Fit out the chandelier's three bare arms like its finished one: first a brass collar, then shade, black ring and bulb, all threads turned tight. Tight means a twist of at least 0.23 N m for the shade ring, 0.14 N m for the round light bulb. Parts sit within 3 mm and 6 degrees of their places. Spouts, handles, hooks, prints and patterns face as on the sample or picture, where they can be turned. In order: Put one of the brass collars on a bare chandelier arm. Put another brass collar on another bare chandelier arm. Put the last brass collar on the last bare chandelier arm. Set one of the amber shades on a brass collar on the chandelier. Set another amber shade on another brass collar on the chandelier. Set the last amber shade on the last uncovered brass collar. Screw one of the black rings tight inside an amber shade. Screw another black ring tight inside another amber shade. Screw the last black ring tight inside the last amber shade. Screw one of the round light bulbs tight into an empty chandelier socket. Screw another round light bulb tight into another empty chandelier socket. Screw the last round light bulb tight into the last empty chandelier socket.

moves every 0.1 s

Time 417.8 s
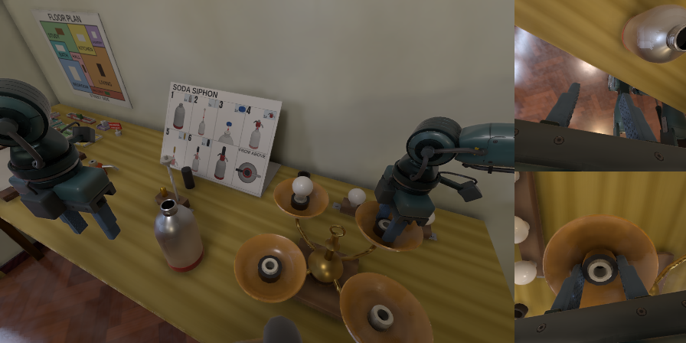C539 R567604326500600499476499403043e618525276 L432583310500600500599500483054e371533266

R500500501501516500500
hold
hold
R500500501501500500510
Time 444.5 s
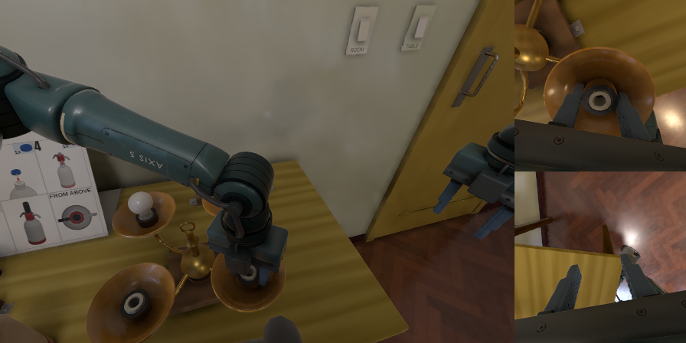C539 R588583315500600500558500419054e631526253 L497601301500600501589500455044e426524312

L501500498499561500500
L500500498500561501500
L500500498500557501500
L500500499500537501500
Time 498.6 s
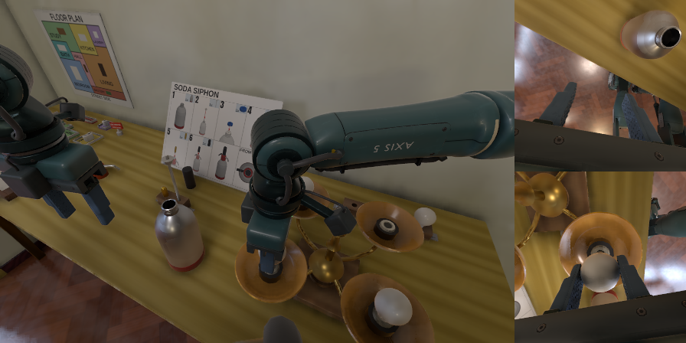C539 R506591303500600500471500404045e581528303 L432573310500600500598500483062e372530266

hold
hold
R500500500
hold
R500500500500504500500
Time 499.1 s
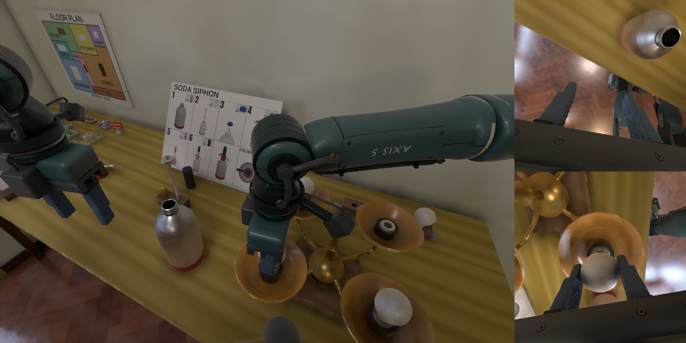C539 R506592303500600500471500404045e581529303 L432573310500600500598500483062e372530266

R500500500500524500500
R500501500500546501500
R499501500500558501500e498493499
R499501500500560501500
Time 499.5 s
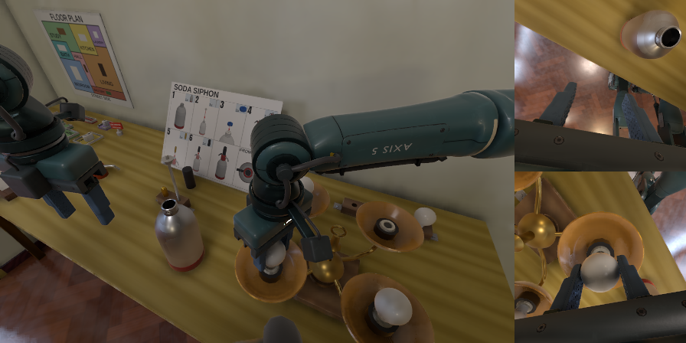C539 R506592303500600500418500442045e581527303 L432573310500600500598500483062e372530266

R499501500499560501500
R499501500499560501500e499493499
R499501501500561502500
R499501501500561502500
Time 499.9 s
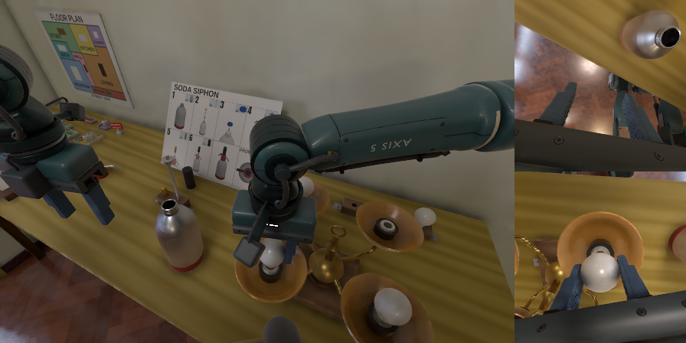C539 R506592303501600500404501526045e580524302 L432573310500600501598500483062e372530266

R499501501500560502500
R499501501500560502500e499493498
R498501501501561502500
R499501501501561502500
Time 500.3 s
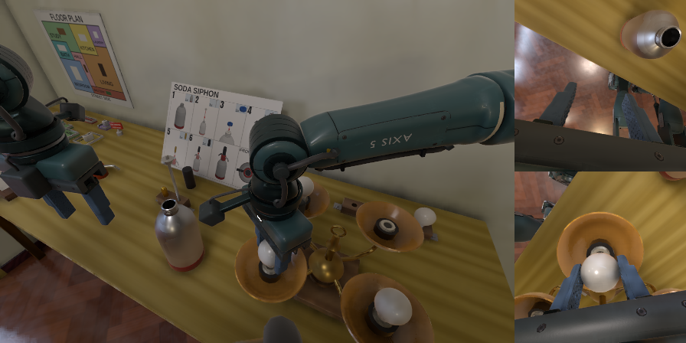C539 R506592303501600499459501591045e579521302 L432573310500600500598500483062e372530266

R499501501501560502500e500491497
R499501501501560502500
R499501501501560502500
R499500501501560501500
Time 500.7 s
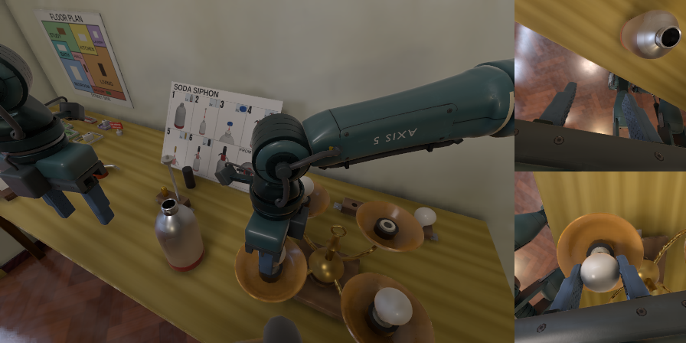C539 R506592303499600499543501590045e579517300 L432573310500600500598500483062e372530266

R499500501501560501500e496486496
R499500501501561501500
R499500501501561501500
R499500501500560501500
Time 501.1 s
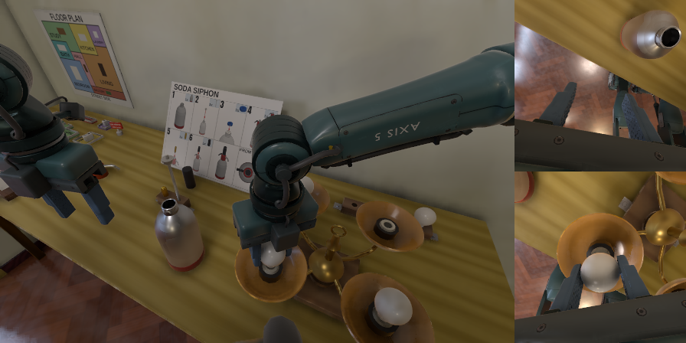C539 R506592303499600500597500524045e578512299 L432573310500600501598500483062e372530266

R499500501500560501500
R499500501500560501500e493485495
R499500500500560501500
R499500500500560501500
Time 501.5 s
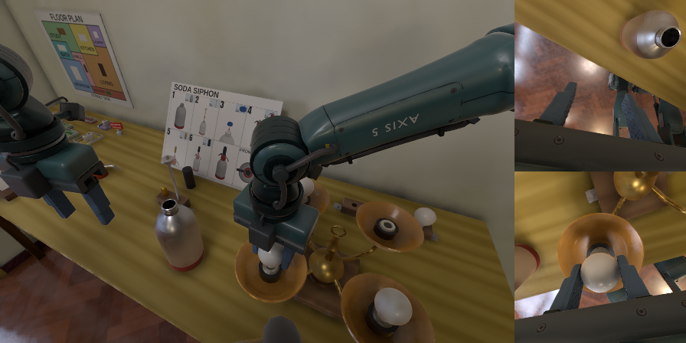C539 R506592303500600500580500441045e575507297 L432573310500600501598500483062e372530266

R499500500500560501500
R499500500501556501500
R498500500501536501500
R498500500501514501500
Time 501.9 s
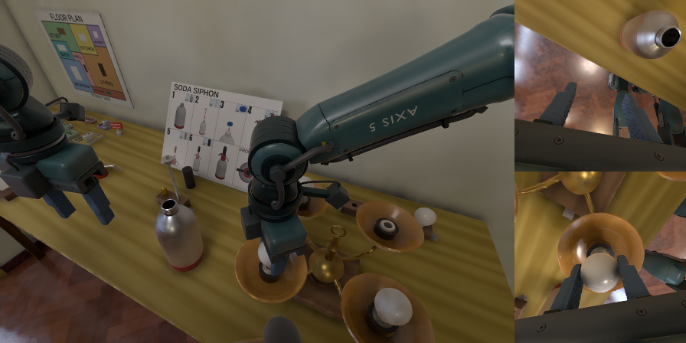C539 R506592303501600500528500404045e572502295 L432573310500600500598500483062e372530266

hold
hold
R499500500501499501509
hold
hold
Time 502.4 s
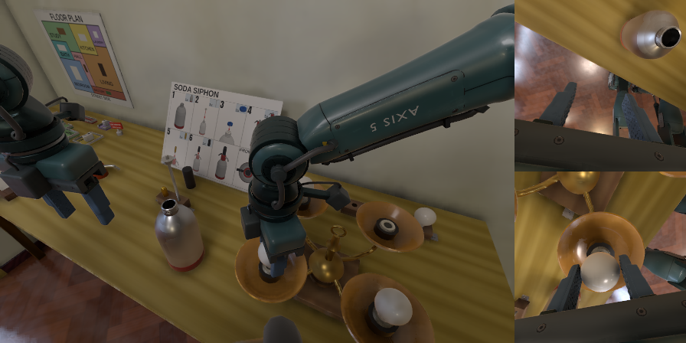C539 R506592303500600500528500404054e572501295 L432573310500600500598500483062e372530266

hold
R500500500500496500500
R500500500500475500500
R500500500500453500500
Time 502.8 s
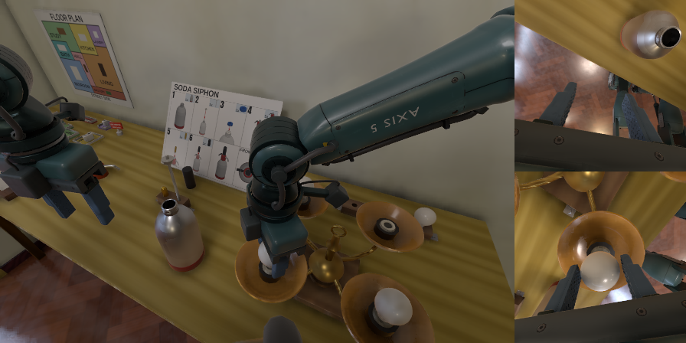C539 R506592303500600500541500409054e573503295 L432573310500600500598500483062e372530266

R500500500500442499500
R500500500500439499500e505513505
R500500501500439499500
R501500501500439499500
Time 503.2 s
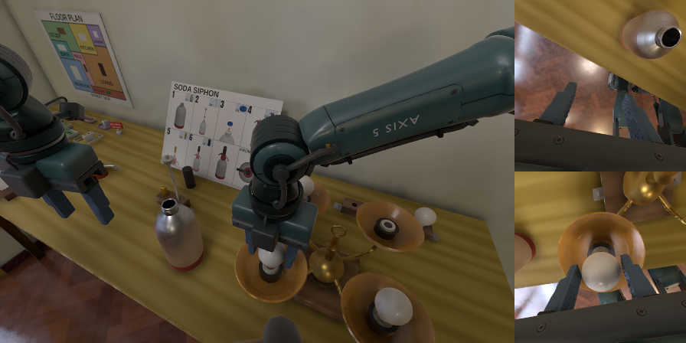C539 R506592303500600500596500472054e576508298 L432573310500600500598500483062e372530266

R500500500500439499500
R500500500500439500500
R500500500501439500500e505510503
R500500500501439500500
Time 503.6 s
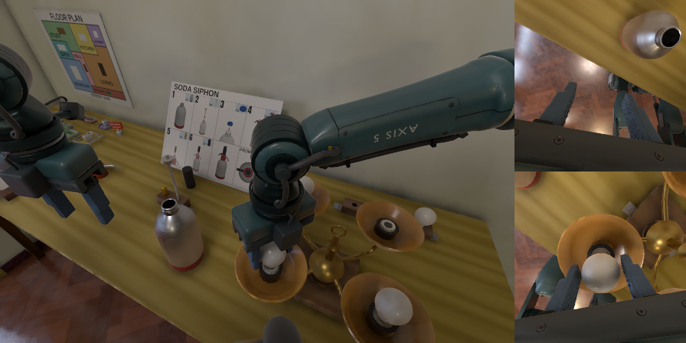C539 R506592303499600500582500557054e578514299 L432573310500600501598500483062e372530266

R500500500500439499500
R500501500500439499500
R500501500500439499500e502508502
R500500500500439499500
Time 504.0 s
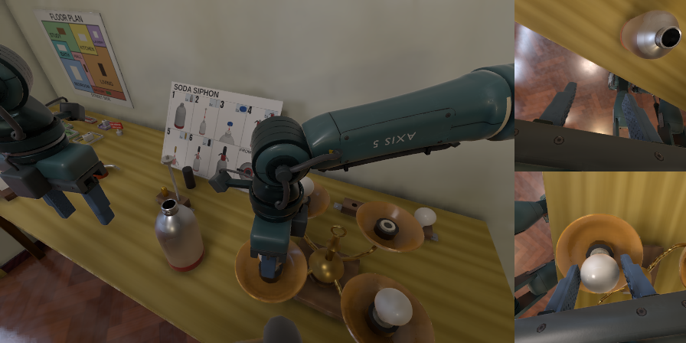C539 R506592303499600500507500600054e579519301 L432573310500600500598500483062e372530266

R500500500500439499500
R500500500500439500500
R501500500500439499500
R500500500501439499500e501505501
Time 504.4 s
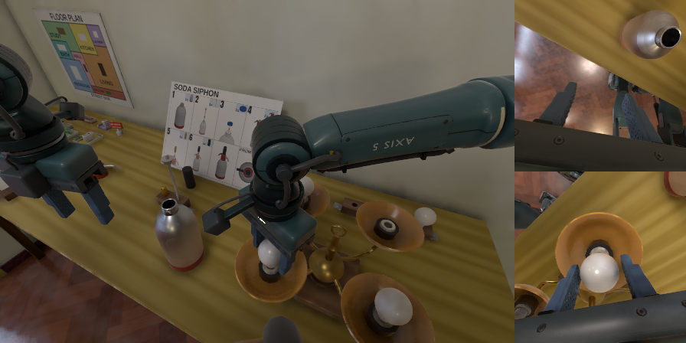C539 R506592303500600500427500568054e580523302 L432573310500600500598500483062e372530266

R500500500501439499500
R500500500500439499500
R500500500499439499500
R500500500500439499500e501505501
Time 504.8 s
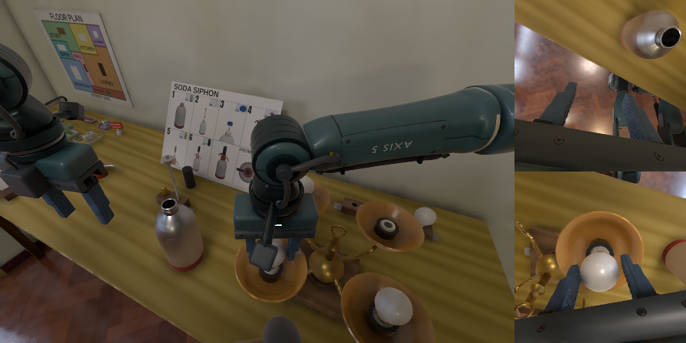C539 R506592303500600500401500486054e581526302 L432573310500600500598500483062e372530266

R500500500500439500500
R500500500500439499500
R500500500500439499500
R500500500500443499490e500504501
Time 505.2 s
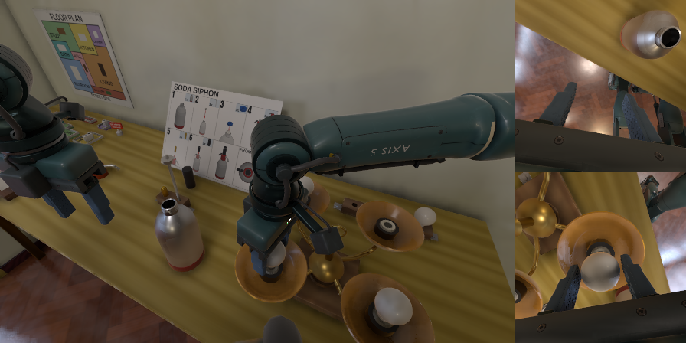C539 R506592303500600500439500421054e581529303 L432573310500600501598500483062e372530266

R500500500500464500500
R500500500500486500500
hold
R500500500501504500500
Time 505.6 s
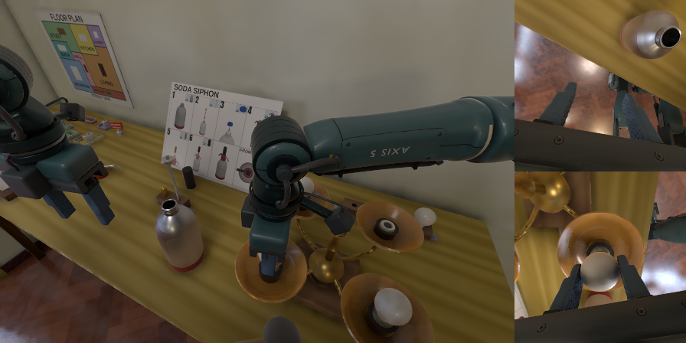C539 R506592303500600500479500402045e581529303 L432574310500600501598500483062e372530266

R500500500501525500500
R500500500500547501500
R500500500500559501500e498494499
R500500500500561501500
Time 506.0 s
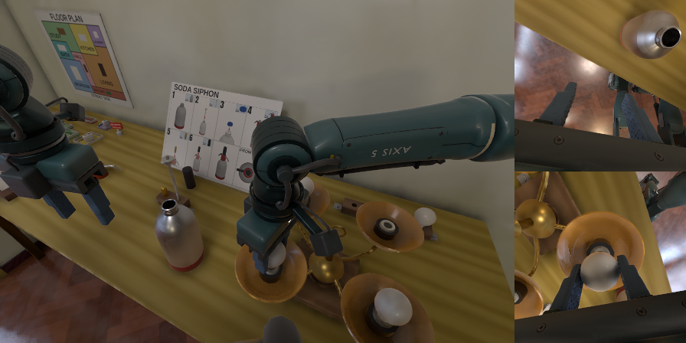C539 R506592303499600500438500422045e581528303 L432574310500600500598500483062e372530266

R500500500499561501500
R500500500499561501500e498493499
R499500500500561501500
R499500500500560502500
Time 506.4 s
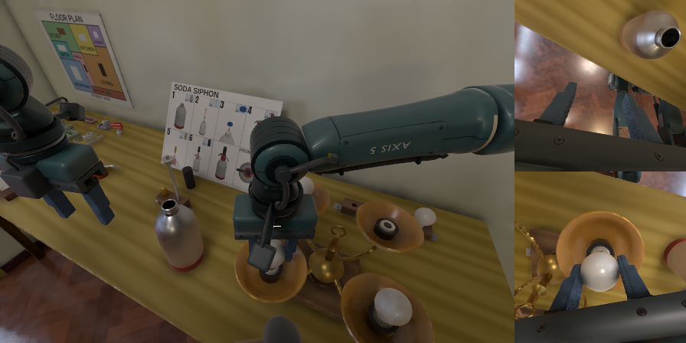C539 R506593303501600500400501510045e580525302 L432573310500600501598500483062e372530266

R499500500500560502500e499493498
R499500500500561502500
R499500500500561502500
R499500500500561502500e499492498
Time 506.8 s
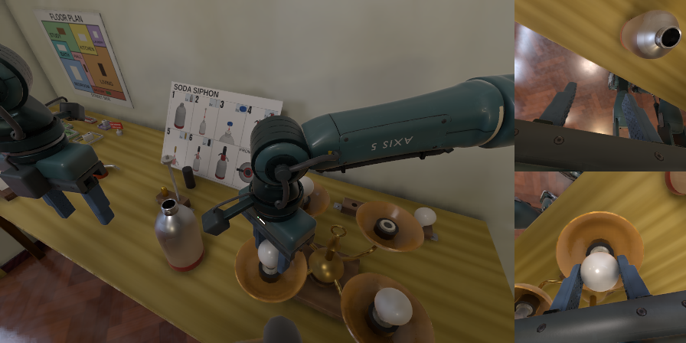C539 R506592303500600500435501576045e580522302 L432573310500600500598500483062e372530266

R499500500501561502500
R498500500501561501500
R498500500501561501500e497491498
R498500500501561501500
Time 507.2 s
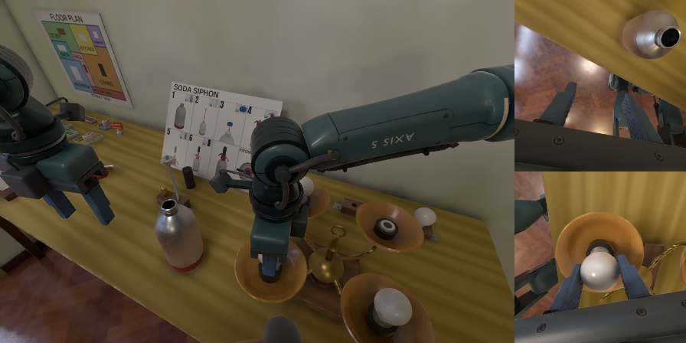C539 R506593303500600500529500596045e579518301 L432573310500600500598501483062e372530266

R498500501500561501500e497489497
R498500501500560501500
R498500501501560501500
R498500501501561501500e496487496
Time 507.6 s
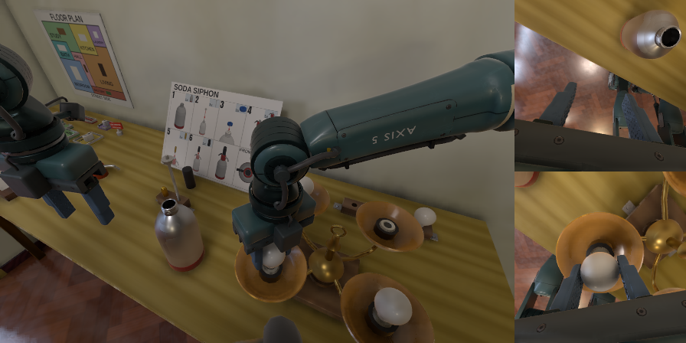C539 R506593303500600500588500548045e577514300 L432573310500600500598500483062e372530266

R498500501500561501500
R498500501500561502500
R499500501500561502500e495485494
R499500501500561501500
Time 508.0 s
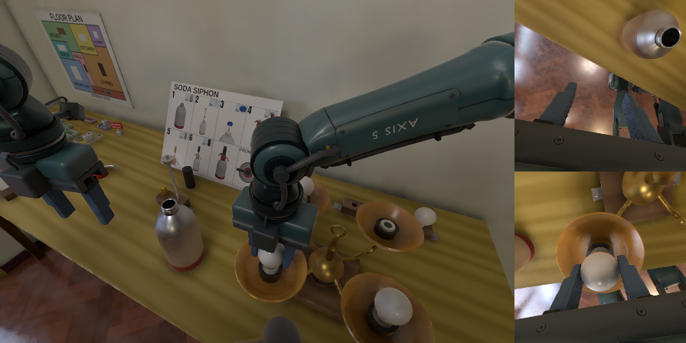C539 R506593303500600500588500452045e575508298 L432573310500600500598500483062e372530266

R499500500501561501500
R499500500501557501500
R499500500500536501500
hold
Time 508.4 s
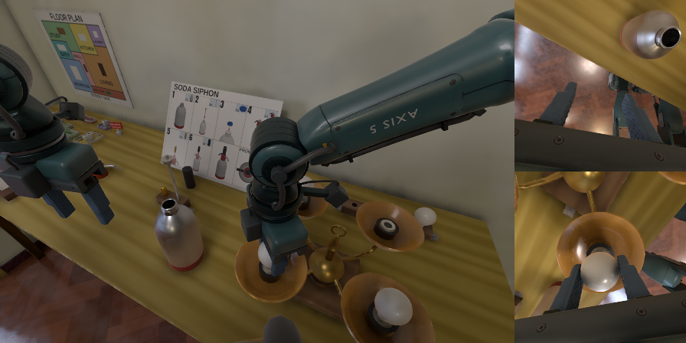C539 R506593303500600500535500406045e572503295 L432573310500600500598500483062e372530266

R499500500500502501500
hold
R499500500500500500509
hold
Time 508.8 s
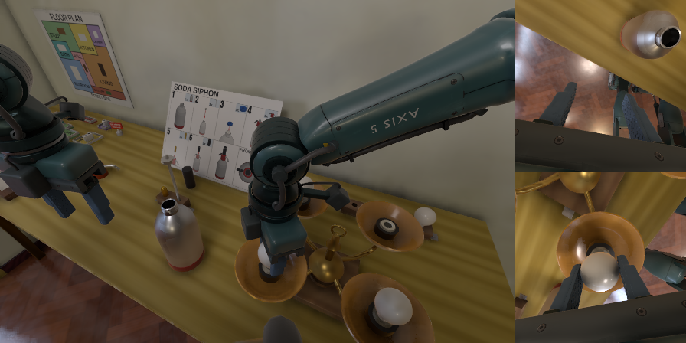C539 R506593303500600500529500404047e572502295 L432573310500600500598500483062e372530266

hold
hold
R501500500500495500500
R500500500500475500500
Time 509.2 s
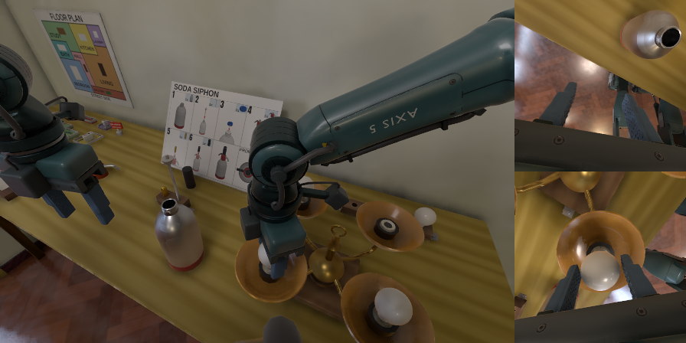C539 R506593303500600500532500405054e572503295 L432573310500600500598500483062e372530266

R500500500501453500500
R500500500501442500500
R501500500500439499500
R500500500500439499500
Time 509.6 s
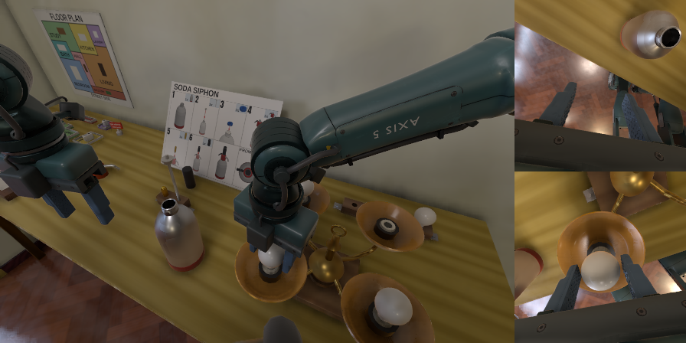C539 R506593303500600500589500454054e576509298 L432573310500600500598500483062e372530266

R500500501500439499500e504511504
R500501500501439499500
R500500500501439500500
R500500500500439499500
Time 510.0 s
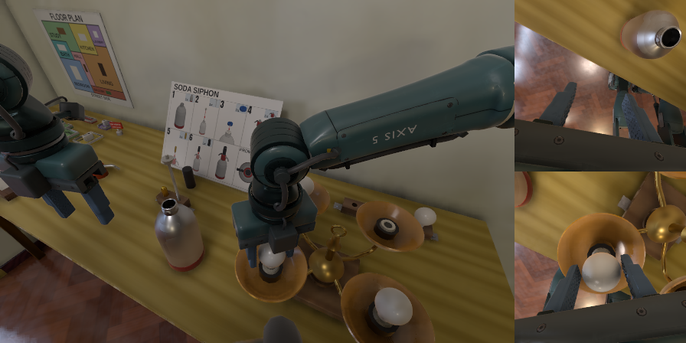C539 R506593303500600500596500529054e578514299 L432573310500600500598500483062e372530266

R500500501500440499500
R500501500500440499500e503510503
R501500500500439500500
R500500500500439500500
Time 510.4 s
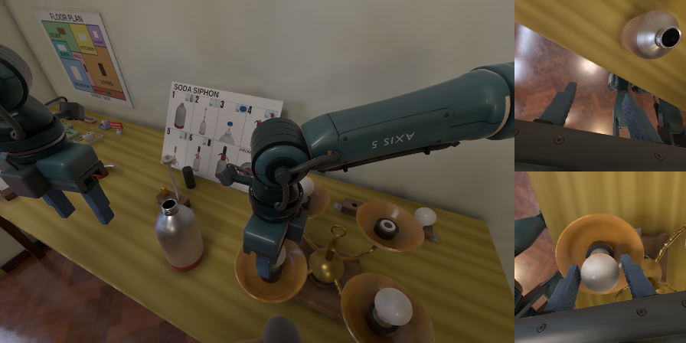C539 R506593303499600500527500596054e579519301 L432573310500600501598500483062e372530266

R500500500500439499500e502507502
R500500500501439499500
R500500500501439499500
R500500500500439499500
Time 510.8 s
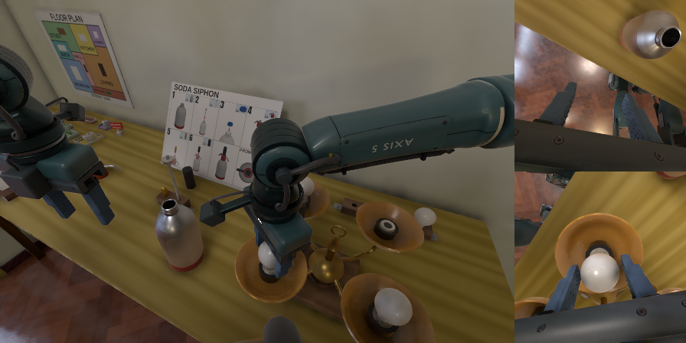C539 R506593303499600500452499588054e580522302 L432574310500600501598500483062e372530266

R500500500500439499500
R500500500500440499500e501505501
R500500500500440499500
R500500500500439499500
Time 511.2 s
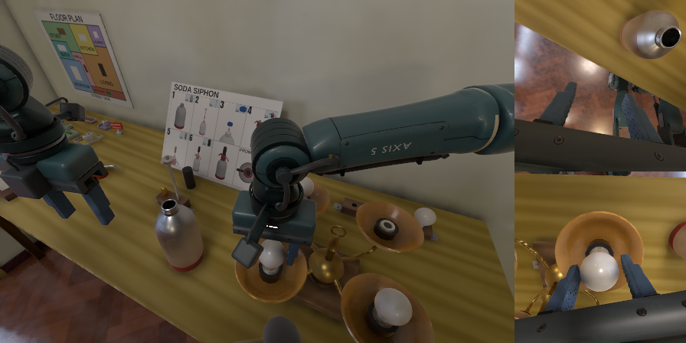C539 R506593303500600500400500508054e580525302 L432574310500600500598500483062e372530266

R500501500500439499500
R500500500500439500500e502504500
R500500500500439500500
R500500500500439499500
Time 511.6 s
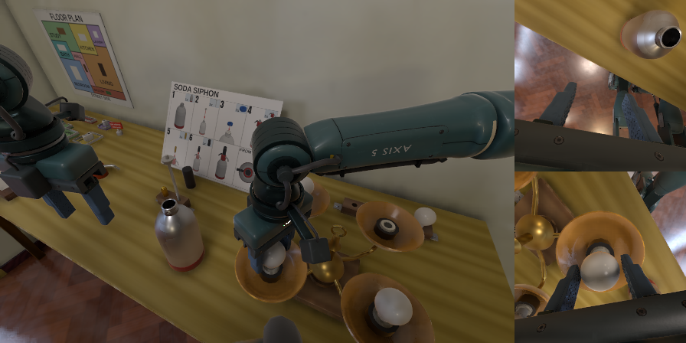C539 R506593303499600500424499436054e581528302 L432573310500600500598500483062e372530266

R500500500500443499489
R500500500501464499500
R500500500501486500500
hold
